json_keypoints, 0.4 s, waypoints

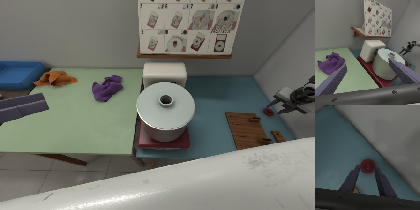R 357 -729 66, 20 -35 -92, -88 -48 -1, 47. L 388 276 345, 51 -79 -34, -66 -62 42, 128. Base. Camera 141 -13 596, 56 -11 -82, -19 -98 0
{"right": {"points": [332.9, -687.4, 176.3, 385.9, -713.4, 66.6, 327.3, -745.4, 66.2]}, "left": {"points": [326.9, 370.5, 386.5, 339.2, 230.4, 376.7, 437.5, 321.6, 314.1]}, "base": [0.0, 0.0, 0.000]}

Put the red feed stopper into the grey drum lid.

{"right": {"points": [338.9, -698.7, 152.3, 391.9, -724.7, 42.6, 333.3, -756.8, 42.2]}, "left": {"points": [326.8, 370.6, 386.4, 339.2, 230.5, 376.7, 437.5, 321.6, 314.0]}, "base": [-0.2, 0.0, 0.000]}
